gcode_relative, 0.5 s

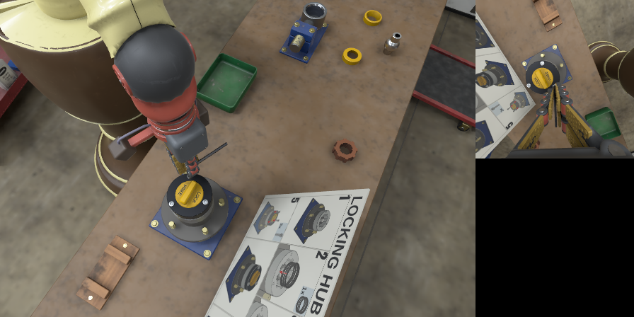R 473 -306 182, 1 -1 -100, -84 54 -1, 4. Camera 629 -487 726, -13 38 -91, 94 35 1

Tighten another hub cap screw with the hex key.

G91 G1 X2.2 Y-5.6 Z-0.1 A0.6 B-0.4 C-63.5 S0.0
